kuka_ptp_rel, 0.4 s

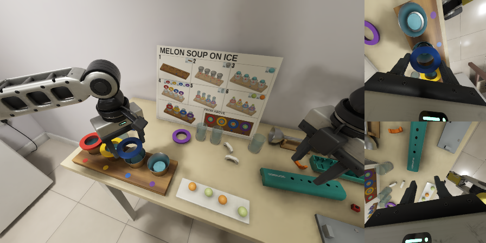R joints 100 63 -88 130 -80 95 -47, 331 -222 164, 1 0 -100, -91 -41 0, 46. L joints 79 59 -78 124 86 -96 -64, 360 216 104, 0 0 -100, -78 63 0, 73. Torso joints 382. Base. Head 10 42. Camera 122 15 442, 73 13 -67, 17 -98 0

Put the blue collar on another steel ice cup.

L: PTP_REL {A1 -0.01, A2 -0.10, A3 -0.01, A4 0.28, A5 0.00, A6 -0.03, A7 0.38}
L: GRIP(66.8)
